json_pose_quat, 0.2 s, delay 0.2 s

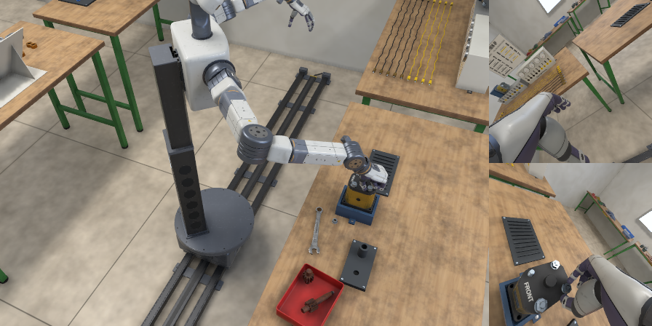R 474 -635 183, -1 -1 -100, 99 -12 -1, 12, tips 15 28 124, 16 66 126, 7 43 73, -10 40 65, -21 39 58. L 645 425 217, 0 0 -100, -76 65 0, 96, tips 15 10 123, 21 -103 125, 4 -104 126, -13 -104 122, -29 -103 103. Base. Camera -216 -1457 1372, 19 66 -73, 95 -30 -3
{"right": {"position": [0.474, -0.635, 0.183], "rotation": [0.000, -0.749, -0.663, 0.007], "gripper": 0.012, "thumb": [0.015, 0.028, 0.124], "index": [0.016, 0.066, 0.126], "middle": [0.007, 0.043, 0.073], "ring": [-0.010, 0.040, 0.065], "little": [-0.021, 0.039, 0.058]}, "left": {"position": [0.645, 0.425, 0.217], "rotation": [0.002, -0.417, 0.909, -0.001], "gripper": 0.096, "thumb": [0.015, 0.010, 0.123], "index": [0.021, -0.103, 0.125], "middle": [0.004, -0.104, 0.126], "ring": [-0.013, -0.104, 0.122], "little": [-0.029, -0.103, 0.103]}, "base": [0.000, 0.000, 0.000]}

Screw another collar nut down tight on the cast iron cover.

{"right": {"position": [0.476, -0.636, 0.183], "rotation": [-0.001, -0.498, -0.867, 0.005], "index": [0.015, 0.066, 0.126], "middle": [0.007, 0.043, 0.074], "ring": [-0.010, 0.040, 0.066], "little": [-0.021, 0.039, 0.059]}, "left": {"middle": [0.004, -0.105, 0.126], "little": [-0.028, -0.103, 0.103]}}
